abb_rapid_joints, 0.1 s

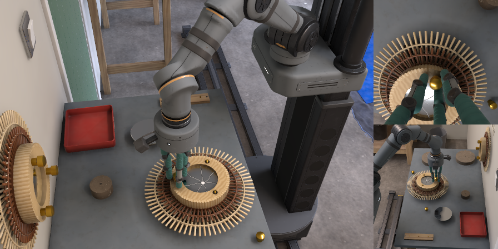R joints -68 33 43 88 -15 57 137, 466 385 100, 0 0 -100, 89 -47 0, 28. Torso joints 780. Camera 544 1011 886, -12 -71 -69, -99 16 0
MoveAbsJ [-68.0,33.4,43.4,87.8,-15.0,56.8,137.1], vmax, fine, tool0;
g_MoveTo 27.9;
Set_torso [780.1];

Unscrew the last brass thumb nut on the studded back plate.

MoveAbsJ [-70.0,36.1,43.8,86.8,-15.3,57.5,153.8], vmax, fine, tool0;
g_MoveTo 13.9;
